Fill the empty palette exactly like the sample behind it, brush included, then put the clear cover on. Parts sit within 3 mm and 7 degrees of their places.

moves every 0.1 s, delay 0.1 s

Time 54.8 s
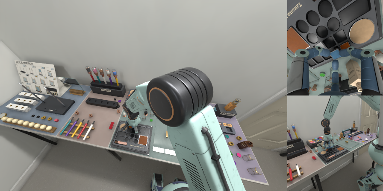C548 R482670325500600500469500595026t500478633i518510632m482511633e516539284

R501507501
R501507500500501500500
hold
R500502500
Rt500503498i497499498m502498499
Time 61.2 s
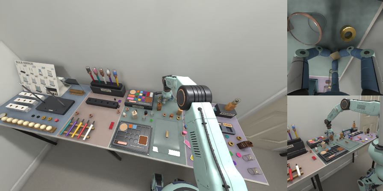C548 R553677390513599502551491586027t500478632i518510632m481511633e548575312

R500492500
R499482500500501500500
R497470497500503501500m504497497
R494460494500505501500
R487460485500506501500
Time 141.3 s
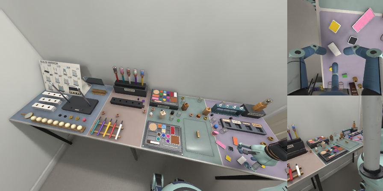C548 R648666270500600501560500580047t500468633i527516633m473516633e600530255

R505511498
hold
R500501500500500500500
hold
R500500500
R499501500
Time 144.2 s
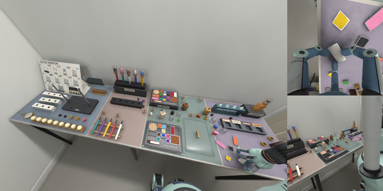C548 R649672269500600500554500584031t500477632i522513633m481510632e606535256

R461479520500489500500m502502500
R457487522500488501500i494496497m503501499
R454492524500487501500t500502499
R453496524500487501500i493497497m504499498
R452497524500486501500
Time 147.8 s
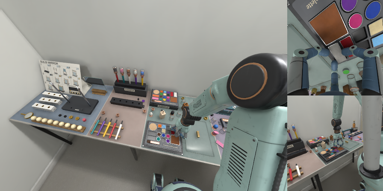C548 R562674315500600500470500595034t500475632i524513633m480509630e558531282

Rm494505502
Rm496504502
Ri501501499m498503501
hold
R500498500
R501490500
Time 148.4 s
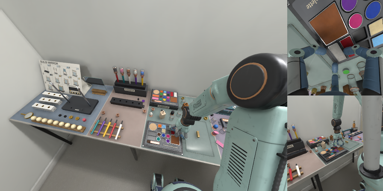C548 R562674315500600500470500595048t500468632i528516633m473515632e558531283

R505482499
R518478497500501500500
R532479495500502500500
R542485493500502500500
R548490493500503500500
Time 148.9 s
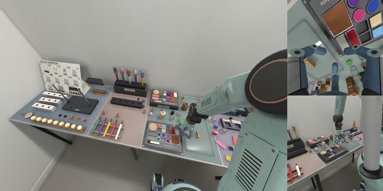C548 R570665314500600500471500596048t500468632i528516632m473516632e561525275

R550494492500503500500
R550496492500503499500
R550498492499503499500
R549499492499504499500
R549500492500504499500
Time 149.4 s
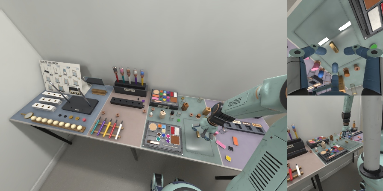C548 R597661309499600500476500597048t500468632i528516632m473516632e573525270

R549500492500503499500
R549501492500503499500
R550501492500504499500
R550501492500504500500
R549502492500503500500
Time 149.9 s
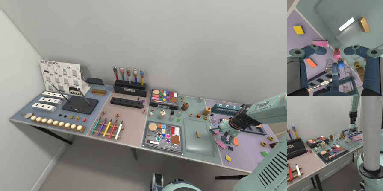C548 R624661304500600500483500599048t500468632i528516632m473516632e586529269

R549503492500503499500
R548505492500503499500
R547508492500503499500
R542512493500502499500
R528515496500502499500
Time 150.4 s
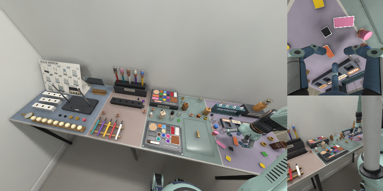C548 R651663299499600500489500599048t500468632i528516632m473516632e601538267

R513516498
R504510500
R500503500
hold
hold
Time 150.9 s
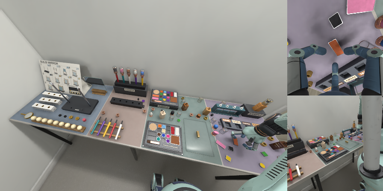C549 R659669297500600500491500600048t500468632i528516632m473516632e607544268

R500509500
R500518499500499500500
R500520499
R500516499
R500508500
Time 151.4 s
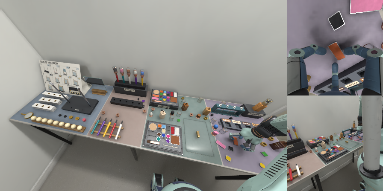C549 R659675297500600500490500600048t500468632i528516632m473516632e609547269

hold
R500500500
hold
Rt500506500i495497500m505497500
Rt500512500i489494500m510494500
hold
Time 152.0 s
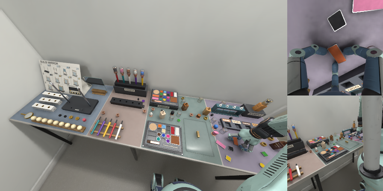C548 R659678297500600500490500600043t500471632i526515632m475515632e610549270

Rt500505500i496498500m504498500
Rt500499499
Rt500501498i495496496m503500497
Rt500502498i494496496m504499497
hold
Rm504500499
hold
R500499500m504501499
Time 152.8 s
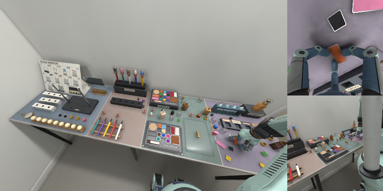C548 R659678297500600500490500600032t500476632i522513632m480510632e610549270

R500491500t500501500i496497499m502502500
R498482500500501500500
R489471501500504500500i496497498
R478465502500508500500t500501499m502500499
R465472503499510500500i495498497
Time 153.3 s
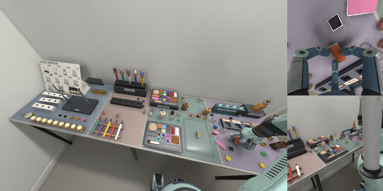C548 R657670297500600501493499600031t500477632i522512633m481511632e606543268

R454483504499511501500
R449492504500512501500m503499499
R448497504500513500500t500502499i494497497
R447500504500513500500
R447500504500513501500
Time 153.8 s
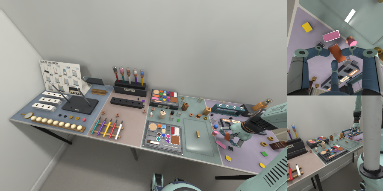C548 R633661300501600500515500599031t500477632i522513633m481509632e590530267

R447500504500514501500i495496497m503501499
R447500504500515501500
R448500504500515501500
R447500504500516501500
R448500504500516501500
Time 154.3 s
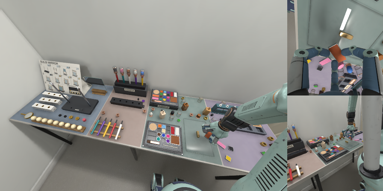C548 R603661302501600500541500591030t500477632i522513633m482509631e575524268

R448500504500515501500
R447500504500515501500
R447500504500516501500
R447500505500516501500
R447499505500515501500
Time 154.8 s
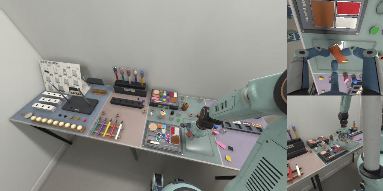C548 R574661305501600500566500575030t500477632i522513633m482509631e562521268

R448500504500515501500
R448500505500515501500
R447500505500514501500
R447500505500513500500i495495496m503502499
R446501505500513500500
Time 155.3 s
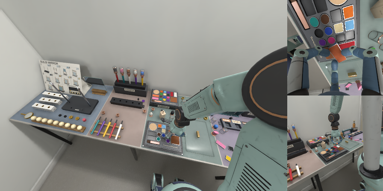C548 R545661308500600500584500554030t500477632i522513633m482509631e549521270

R447503505500512501500i494497497m502500499
R451509504500511501500
R457515504500510501500
R472520503500507501500
R488521501500504501500
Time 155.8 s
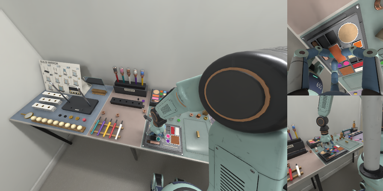C548 R517665310501600500594499534030t500477631i522513633m482509631e535525275

R497513500
hold
hold
hold
hold
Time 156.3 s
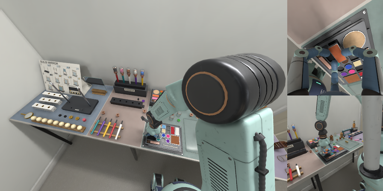C548 R514670311500600500595500531030t500477631i522513633m482509631e532529279

R499504501500499500500
R499507502500498500500
R499508502
R500507501
hold
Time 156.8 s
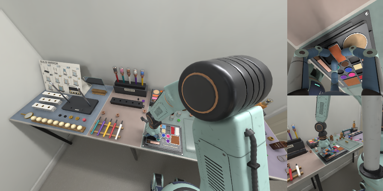C549 R514673311500600500595500533030t500477631i522513633m482509631e531531281

R500501500
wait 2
Rt500501500i496497498m502501499
Ri499499499m501500500
R500500500t500499500i501501500m499501500
Rt500496500i503502500m497502500
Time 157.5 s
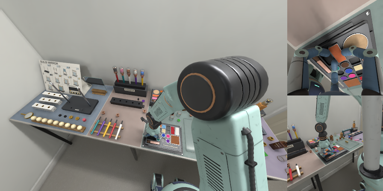C548 R514674311500600500595500533030t500477632i522513633m482509631e531532282

Rt500494501i505503500m495503500
Rt500493501i507504502m492505501
Ri506504501m494505501
Rt500497500i506503502m496504501
hold
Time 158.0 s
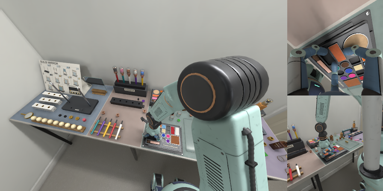C548 R514674311500600500595500532044t500470633i527516633m475513632e531531282

Rt500499500i504502502
R500499500
R501491500
R505482499500501500500
R520477497500503500500i497498498
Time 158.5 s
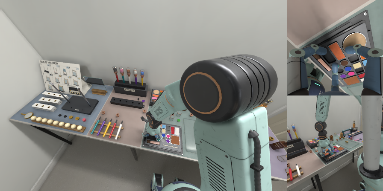C549 R514671311500600500595500532050t500468633i531518635m473515632e532530280

R536478495500505500500i496498498
R546484493500506501500
R550489492500507501500
R551494493500508500500
R552497493500509499500
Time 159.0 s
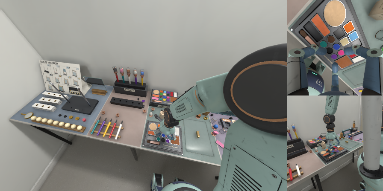C548 R536662308498600501598502522047t500468633i528516633m473515632e544522271

R552498492500509500500
R553499492500510500500
R553500492499510500500
R552500493499509500500
R553500493500510499500
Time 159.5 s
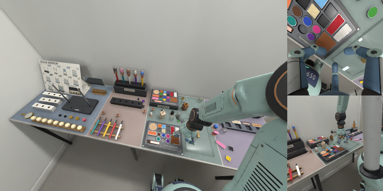C548 R565661303497600500600503504047t500468633i528516633m473515632e557520267

R552501493500510499500
R552501492499509500500
R552501492499509500500
R552501493500509499500
R553502493500509499500
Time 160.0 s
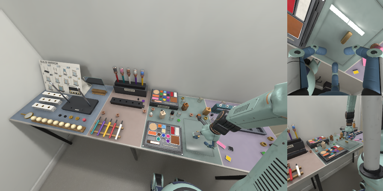C548 R594661298496600501599504486047t500468633i528516633m473515632e571521265

R553504493500509500500
R552505493499508500500
R550508493499507500500
R545512493500506500500
R531516495500504499500
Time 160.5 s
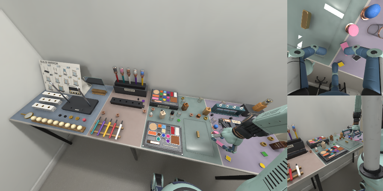C548 R622664293495600501596505471047t500468633i528516633m473515632e586527265

R515517498500503499500
R505511500
hold
hold
hold
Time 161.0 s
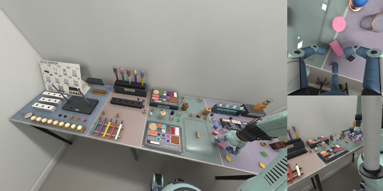C548 R628670292495600501594505467047t500468633i528516633m473515632e594532267

R499509500500499500500
R499518499
R499520499500499500500
R499516500
R500509500
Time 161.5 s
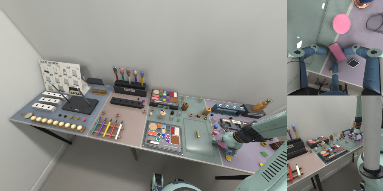C549 R627676292495600501595505469047t500468633i528516633m473515632e597536269

hold
hold
hold
Rt500511500i490494500m509495500
hold
Ri494496500m504498500
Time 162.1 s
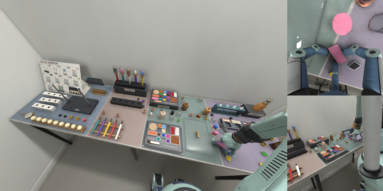C548 R628678292495600501595505469038t500474633i524514633m477513633e598538270

Rt500499500i500500499m504498500
Rt500501498i495497497m502499499
Rt500502497i493495495m505498497
Rt500503498i493496496
hold
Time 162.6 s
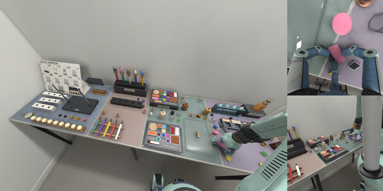C548 R628678292495600501595505469032t500476632i522513633m480510632e598538270

Ri494497498m504500499
hold
R499495500i494496498
R499486500
R492477501500498500500
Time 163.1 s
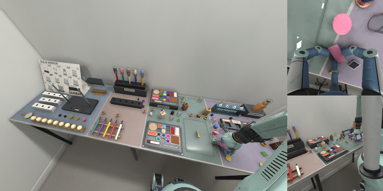C549 R627676292495600501595505469031t500477632i522513633m480509632e597537270

R478470502500496499500
R464471503500495499500
R453479504500493500500
R449487504500492500500
R447493504500492500500
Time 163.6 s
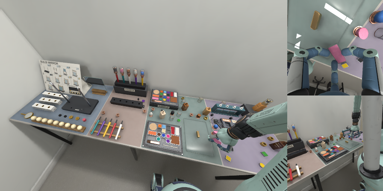C548 R610663294497600501597503478031t500477632i522513633m480509632e583525265

R446496504500492500500
R446498505500492500500
R447499505500491500500
R447500505500491500500i494496497m504502499
R446500505500491501500
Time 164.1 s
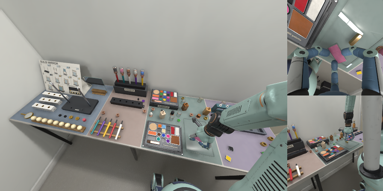C548 R581661297499600501600501494031t500477632i522513633m480509632e567520264

R445500504500491501500
R446500505500491500500
R445500505500491500500
R445500505500491500500
R444501505500491501500
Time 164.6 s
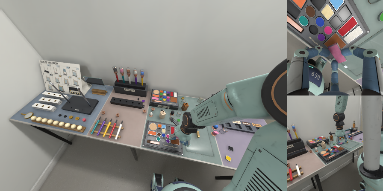C548 R550661300500600500599500511031t500477632i522513633m481510632e553518265

R446503505500491501500
R446505505500492500500
R447508506500493500500
R448512505499494501500
R460516504500495501500
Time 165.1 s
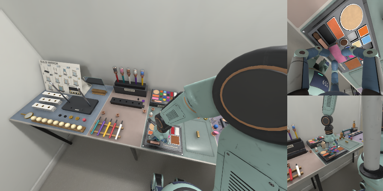C548 R521664303501600500596499526031t500477632i522513633m481510632e539521270

R477519502500497501500
R491516501500498501500
R497508501
R499502500
hold
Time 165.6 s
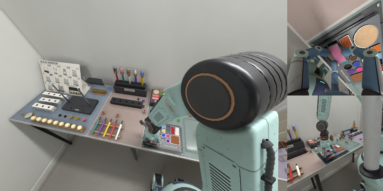C549 R512670304500600500595500531031t500477632i522513633m481510632e530527276

hold
R501503500500499500500i494495496
R501506500500498500500
R500508500
R500507500
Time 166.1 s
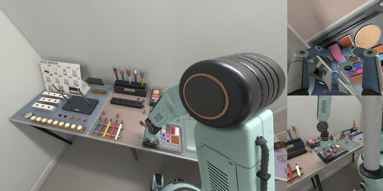C548 R512672303500600500595500533031t500477632i523512633m481510632e530528278

R500504500
hold
hold
Rt500501500i495497498m503502499
Ri498499500m501501500
Rt500499500i501500500m499501500
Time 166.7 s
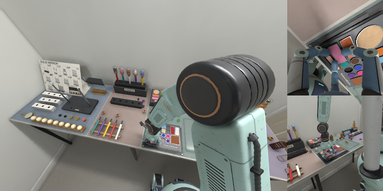C548 R512674303500600500595500533031t500477632i523512633m481510632e529530279

Rt500497500i503502500m497502500
Rt500494500i504502500m495503500
Rt500494500i505503500m493504500
Ri501501500m495504500
hold
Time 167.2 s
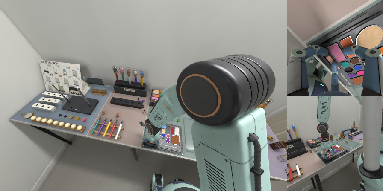C548 R512674303500600500595500533043t500471632i527515633m475513632e529530279

hold
hold
R500498500
R500489501500499500500
R499481505500497500500
R497478517500491501500
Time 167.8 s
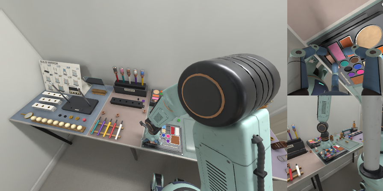C549 R512672304500600500594500533045t500470632i527515633m473515632e530528277

R495479529500485502500
R494483535501483502500
R495489536501483502500
R495493534501482502500
R495495533501482502500
